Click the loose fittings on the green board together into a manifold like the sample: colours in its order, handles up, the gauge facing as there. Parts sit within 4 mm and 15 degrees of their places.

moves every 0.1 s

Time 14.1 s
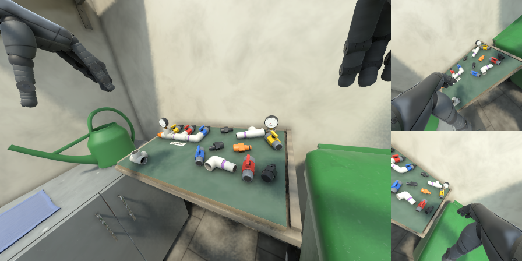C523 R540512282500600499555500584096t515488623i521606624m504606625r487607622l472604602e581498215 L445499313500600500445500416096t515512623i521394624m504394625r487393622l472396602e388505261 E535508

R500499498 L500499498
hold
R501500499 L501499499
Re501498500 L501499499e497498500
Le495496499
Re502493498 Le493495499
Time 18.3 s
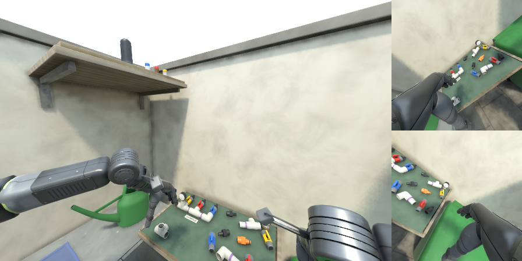C508 R567597318500600500557500582096t515488623i521606624m504606625r487607622l472604602e611535244 L473584351500600500443500418096t515512623i521394624m504394625r487393622l472396602e388549300 E535508

Re499496502
L501498499
L501498499
hold
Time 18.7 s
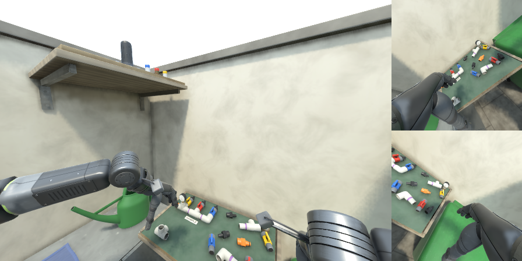C508 R567599318500600499557500582096t515488623i521606624m504606625r487607622l472604602e611536245 L473586351500600500443500418096t515512623i521394624m504394625r487393622l472396602e388549300 E535508

hold
hold
B502502503
B506506512
B512512525
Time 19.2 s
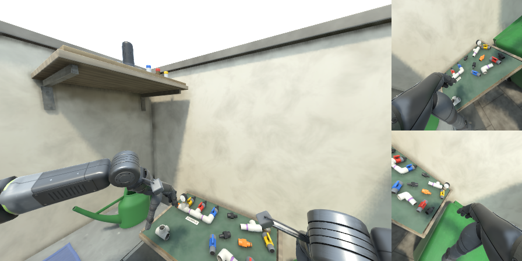C508 R567599318500600500557500582096t515488623i521606624m504606625r487607622l472604602e610536246 L473585352500600500443500418096t515512623i521394624m504394625r487393622l472396602e388549301 E535508

B518518537
B524525548
B529530557
B532533564
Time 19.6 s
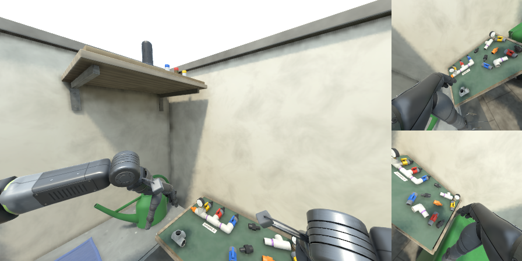C508 R567599319500600500557500582096t515488623i521606624m504606625r487607622l472604602e610536246 L473585352500600500443500418096t515512623i521394624m504394625r487393622l472396602e387549301 E535508

B535537571
B536539575
B536540576
B537540577
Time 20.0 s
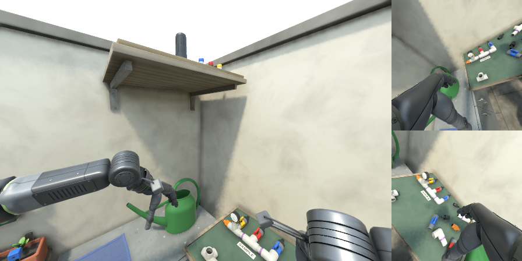C508 R566599318500600499557501582096t515488623i521606624m504606625r487607622l472604602e610536245 L473586352500600500443500418096t515512623i521394624m504394625r487393622l472396602e387549300 E535508

B536539575
B534537572
B531533564
B528529556
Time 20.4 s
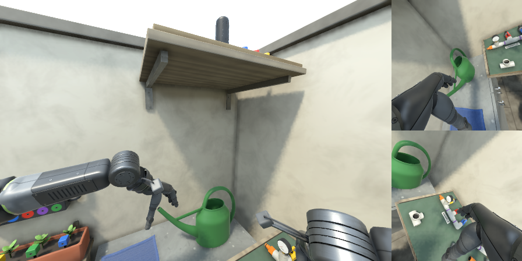C508 R567599318500600499557501582096t515488623i521606624m504606625r487607622l472604602e611535244 L473586351500600499443500418096t515512623i521394624m504394625r487393622l472396602e388549299 E535508

B523524547
B518519537
B513513525
B507506513
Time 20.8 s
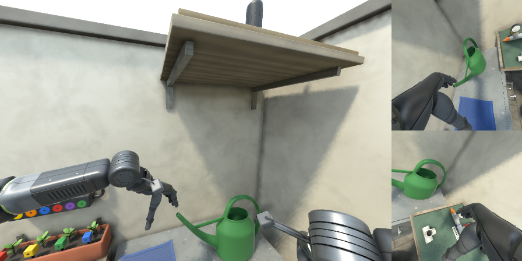C508 R567599317500600499557501582096t515488623i521606624m504606625r487607622l472604602e611535243 L473586351500600500443500418096t515512623i521394624m504394625r487393622l472396602e388549299 E535508

hold
hold
hold
hold
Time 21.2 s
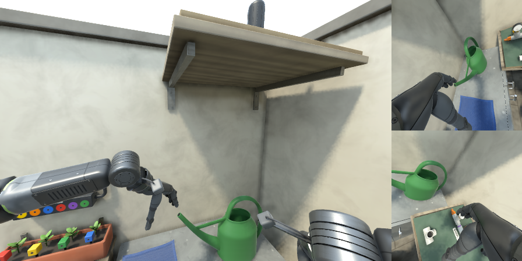C508 R567599318500600500557500582096t515488623i521606624m504606625r487607622l472604602e611536245 L473585351500600500443500418096t515512623i521394624m504394625r487393622l472396602e388549301 E535508

hold
hold
hold
hold
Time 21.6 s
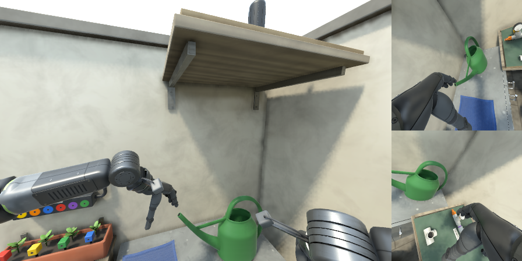C508 R567599318500600499557500582096t515488623i521606624m504606625r487607622l472604602e611536244 L473586351500600500443500418096t515512623i521394624m504394625r487393622l472396602e388549300 E535508

hold
E491507
E467525
E434550
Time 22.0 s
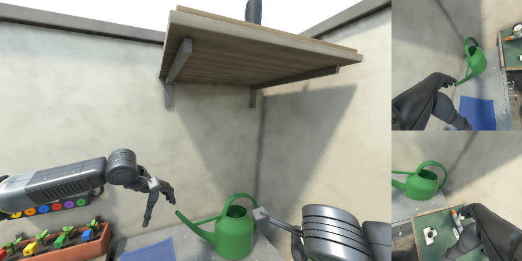C509 R563598320500600500553500585096t515488623i521606624m504606625r487607622l472604602e610535249 L468585350500600500447500415096t515512623i521394624m504394625r487393622l472396602e385548296 E532509

E401575
E376594
E364603
E367601
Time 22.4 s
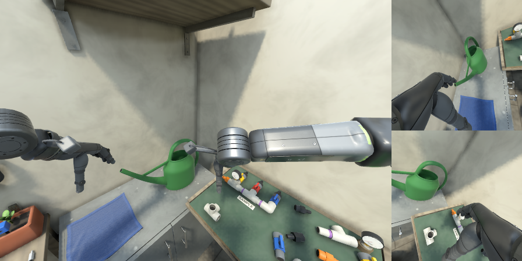C530 R514590339500600500509500600096t515488623i521606624m504606625r487607622l472604602e589527296 L416577322500600500491500400096t515512623i521394624m504394625r487393622l472396602e367540235 E505530

E384588
L501499500 E414565
hold
hold
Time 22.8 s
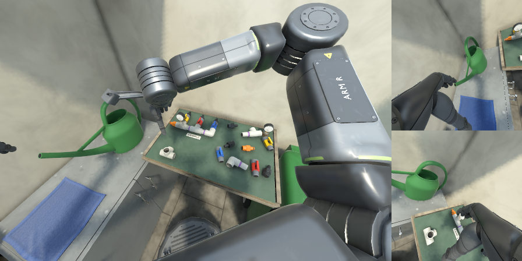C548 R468584337500600500468500595096t515488623i521606624m504606625r487607622l472604602e553520328 L385570282500600500532500405096t515512623i521394624m504394625r487393622l472396602e376534183 E481548

hold
hold
hold
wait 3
R501500499498501501500
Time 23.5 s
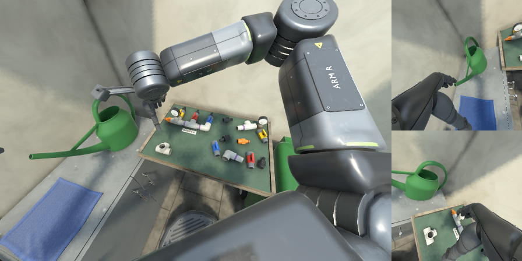C549 R465583336500600500465500594096t515488623i521606624m504606625r487607622l472604602e551520330 L384570279500600500535500406096t515512623i521394624m504394625r487393622l472396602e377533180 E480549

R501502496495502503500
R501504493491504505500
R502505490487506508500e509506502
R502505487483508510500e513508503
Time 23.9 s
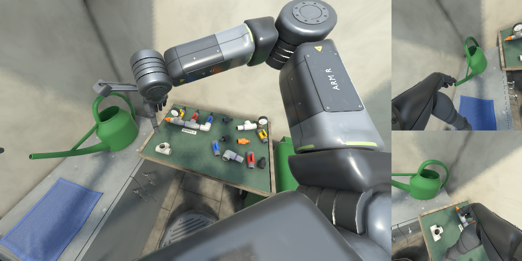C549 R465585333493599488470509595096t515488623i521606624m504606625r487607622l472604602e553522331 L384570279500600500535500406096t515512623i521394624m504394625r487393622l472396602e377533180 E480549

R501504484478511513500e516510503
R500502481474514515500e520514504
R500498479470517516500e523517504
R499493479465520518500e527520503
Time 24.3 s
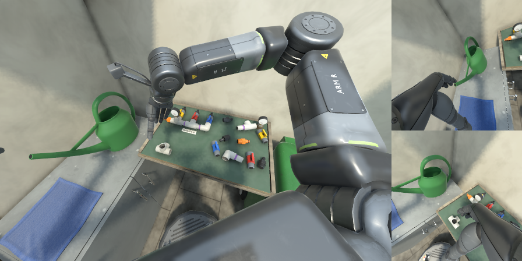C549 R464585324469586459483538591096t515488623i521606624m504606625r487607622l472604602e562528332 L384570279500600500535500406096t515512623i521394624m504394625r487393622l472396602e377533180 E480549

R499487480461523519500e531521501
R499480485458526520500e533522499
R500471491454529520500e536522496
R503465500451531520500e539523493
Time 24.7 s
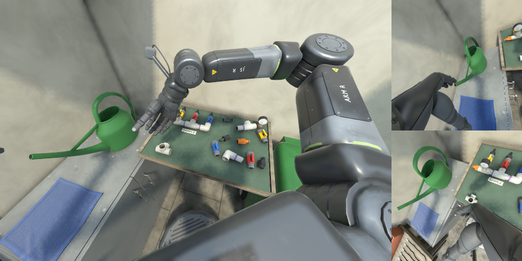C549 R461576317431539439495581558096t515488623i521606624m504606625r487607622l472604602e575536332 L384570279500600500535500406096t515512623i521394624m504394625r487393622l472396602e377533180 E480549

R507461510447533520500e541525490
R512457522444535520500
R520458535441536520500
R529461546439536519500
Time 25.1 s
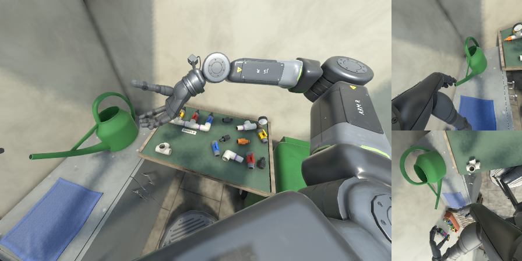C549 R464557326405478477480597489096t515488623i521606624m504606625r487607622l472604602e592547327 L384570279500600500535500406096t515512623i521394624m504394625r487393622l472396602e377533180 E480549

R539467555437536520500
R549476562436536521500
R559486565436536522500
R567497564437536524500
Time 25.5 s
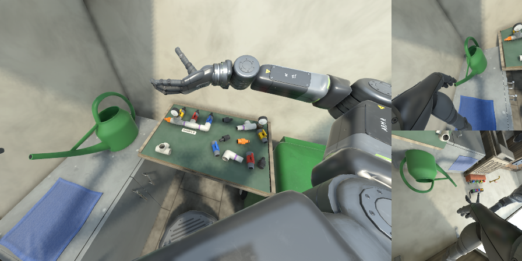C549 R484546354423467554436547439096t515488623i521606624m504606625r487607622l472604602e608554315 L384570279500600500535500406096t515512623i521394624m504394625r487393622l472396602e377533180 E480549

R574508559439535525500
R580518551440535526500
R583525540444535527500
R585532530446536528500
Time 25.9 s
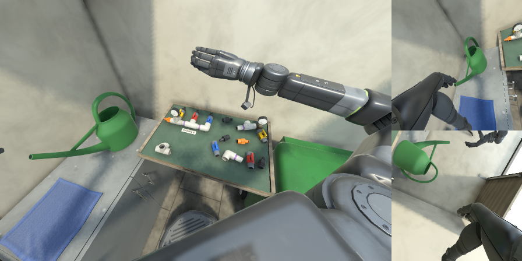C549 R518554376468514594408474472096t515488623i521606624m504606625r487607622l472604602e622555298 L384570279500600500535500406096t515512623i521394624m504394625r487393622l472396602e377533180 E480549

R583535518450536528500
R580536507454536527500
R574536495459536524500
R568535486462536522500e511484463
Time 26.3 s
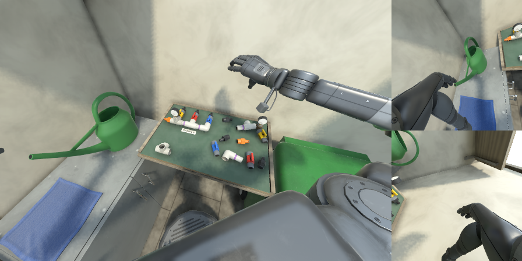C549 R552571379497566575430446545096t515488623i521606624m504606625r487607622l472604602e629552281 L384570279500600500535500406096t515512623i521394624m504394625r487393622l472396602e376533180 E480549

R562532478466536519500
R554529472469534516500
R547525467473532514500e503484473
R539520466476529511500e501482477
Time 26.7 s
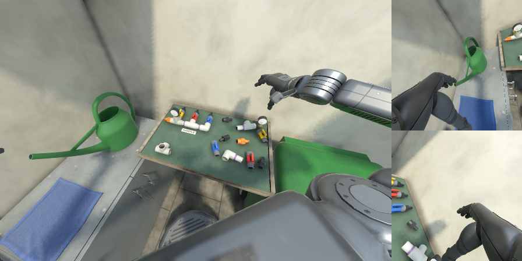C549 R576585367504593537477465591096t515488623i521606624m504606625r487607622l472604602e632545268 L384570279500600500535500406096t515512623i521394624m504394625r487393622l472396602e376533180 E480549

R532516466479526508500e500483480
R526513469482523506500e500487483
R521509472485520505500e499488486
R515506476488516504500
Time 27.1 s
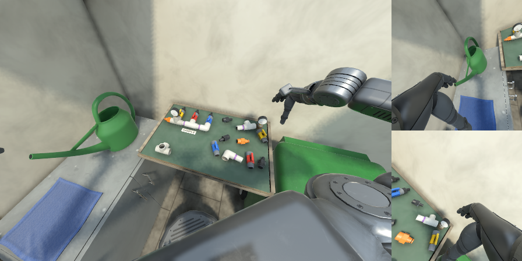C549 R588591352502599510513489599096t515488623i521606624m504606625r487607622l472604602e632538260 L384570279500600500535500406096t515512623i521394624m504394625r487393622l472396602e376533180 E480549

R511504481491512502500
R507503487493508501500
R503501494496504501500
R501500499
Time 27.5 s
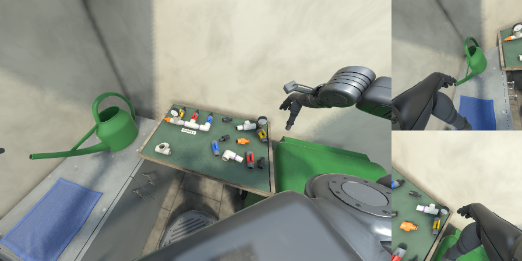C549 R591592345500600500526500597096t515488623i521606624m504606625r487607622l472604602e632536258 L384570279500600500535500406096t515512623i521394624m504394625r487393622l472396602e376534180 E480549

R500500501
hold
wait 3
R499499502
hold
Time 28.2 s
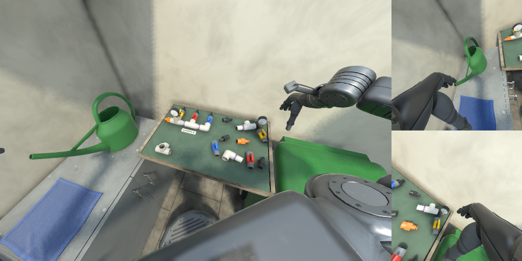C549 R591592345500600500525500597096t515488623i521606624m504606625r487607622l472604602e632536257 L384570279500600500535500406096t515512623i521394624m504394625r487393622l472396602e376533180 E480549

hold
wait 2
Ri501500500r500489501l500498501
Ri502500500m501500500r500458494l502476507
Ri502500500m502500500r502437467l506446496
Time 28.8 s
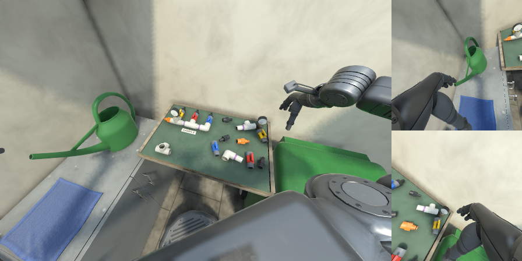C549 R591592345500600500525500597096t515488623i522605624m504606625r487589622l472597606e632536258 L384570279500600500535500406096t515512623i521394624m504394625r487393622l472396602e376533180 E480549

Rm502500500r503451448l507440468
Rl505463455
Rl501490466
Rl500500486
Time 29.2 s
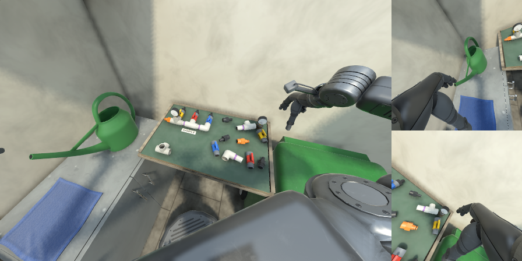C549 R591592345500600500525500597096t515488623i523606624m506606625r490540571l479538566e632536258 L384570279500600500535500406096t515512623i521394624m504394625r487393622l472396602e376533180 E480549

Rr500500495l500501494
hold
Rr500500498 Li501500500r500511501l500502501
Rr500500499 Li502500500m501500500r500542494l502524507
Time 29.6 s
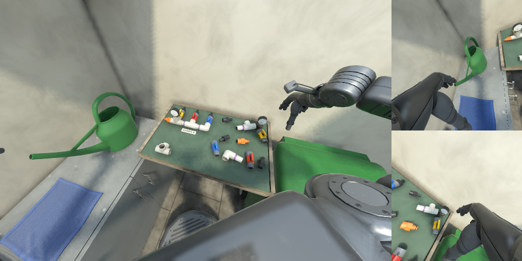C549 R591592345500600500525500597096t515488623i523606624m506606625r490540567l479539560e632536258 L384570279500600500535500406096t515512623i521394624m504394625r488396622l472396603e376533180 E480549

Li502500500m502500500r502563467l506554496
Lr503549448l507560468
Ll505537455
Lr501503481l501510466
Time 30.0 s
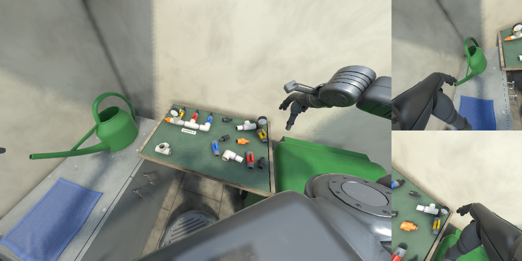C549 R591592345500600500525500597096t515488623i523606624m506606625r490540566l479539560e632536258 L384570279500600500535500406096t515512623i523394624m506394625r490460574l479462576e376533180 E480549

Ll500500486
Ri500498501 Lr500500498l500498495
R500502504t500506501i500491501m500494500 L503503503500501500500r500499496l500499497
R501506509t500511501i500486501m500488500 L508507505501502500500
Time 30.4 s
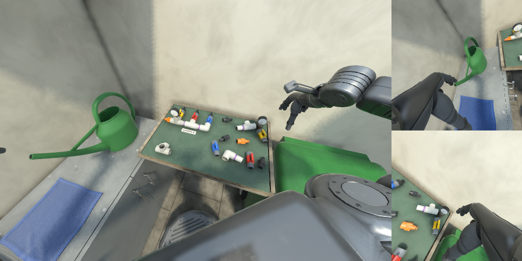C549 R591592346500600500525500597096t515489623i523602625m506605625r490540566l479539560e632536258 L384570279500600500534500406096t515512623i523394624m506394625r490460569l478461561e376534180 E480549

R504513518500501499500t500512501i501488500m500488500 L516514509503504501500r500500498
R508520527t500513500i501490500m500488500 L525522514505506501500r500500499
R510525533499502500500t500512500i500489500m500488500 L531528519505508502500
R511527536t500513500i500489500m500488500 L532530523506509502500
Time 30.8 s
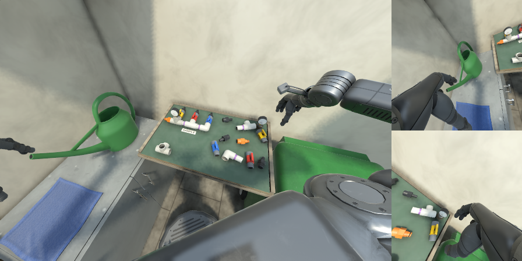C549 R594600355500600500527500596066t515506624i524585626m506588625r490540566l479539560e631540267 L393579284498600506527506404096t515512623i523394624m506394625r490460566l478461560e373539185 E480549

R510528536500502500500t500513500i500490500m500488500 L530531526507509501500
R510528535t500504500i500495500m500495500 L527531529507509501500
R510527534501502499500t500503500i500496500m500495500 L527531530507509501500
R510526533t500503500i500498500 L528530529506508501500
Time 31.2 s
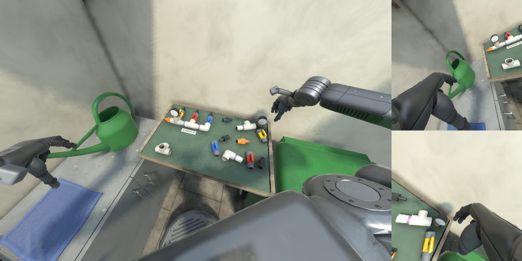C549 R599612369500600499529501596047t515515624i524576626m506578625r490540566l479539560e630547278 L406592296498599516514516402096t515512623i523394624m506394625r490460566l478461560e367565200 E480549

R508521528t500510499i499494499m500494499r500501499l500500499 L530530526506508501500
R506515520500501500500t500501500i500500499m500499500r500501500l501500500 L533530524506509500500
R503507511t500499500i500501500 L536530519506509500500
R501501504 L538529515507508500500
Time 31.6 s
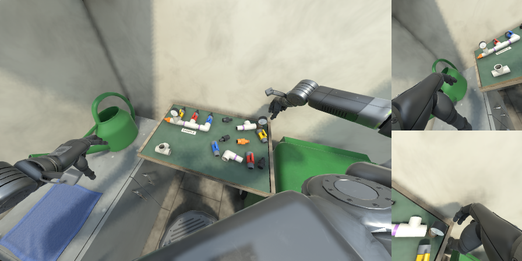C550 R602619378500600499530501595040t515520624i524574625m506575625r490541566l479539560e628552285 L419604306500597524502524403096t515512623i523394624m506394625r490460566l478461560e371586211 E480549

L539529510507508500500
L539529506506508500500
L540529503506509499500
L540529502507509499500
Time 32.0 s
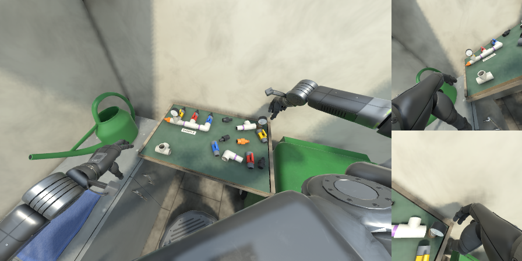C549 R602619378500600499530501595041t515519624i524575625m506575625r490541566l479539560e628552285 L436616309503595532490532406096t515512623i523394624m506394625r490460566l478461560e380601216 E480549

L537529503507508499500
L534528507506508499500e521525501
L527524509505507499500e517519503
L519517508503505499500e512513503
